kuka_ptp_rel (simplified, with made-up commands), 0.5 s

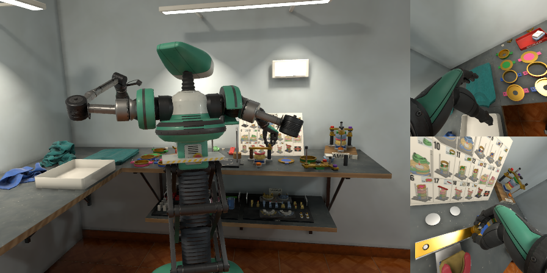R joints -47 56 47 132 33 -89 79, 318 -506 108, 0 2 -100, 42 -91 -2, 17, tips 15 33 123, 24 65 125, 5 64 124, -10 41 62, -21 40 56. L joints 84 94 -49 130 87 -82 37, 397 332 336, 0 1 -100, -100 -1 0, 96, tips 15 12 123, 21 -106 124, 4 -106 125, -13 -107 122, -28 -104 102. Torso joints 264. Base. Camera -1461 141 523, 97 -14 -19, -15 -99 -3

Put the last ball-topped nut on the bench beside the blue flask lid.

R: PTP_REL {A1 -9.03, A2 -6.77, A3 12.97, A4 -9.87, A5 39.04, A6 28.11, A7 -74.44}
R: GRIP(2.0)
R: SET_ring({ring_x 0.1, ring_y 0.9, ring_z -3.9})
R: SET_little({little_x -0.8, little_y 0.7, little_z -3.4})
L: PTP_REL {A1 0.10, A2 0.21, A3 0.08, A4 0.15, A5 0.17, A6 0.01, A7 -0.01}
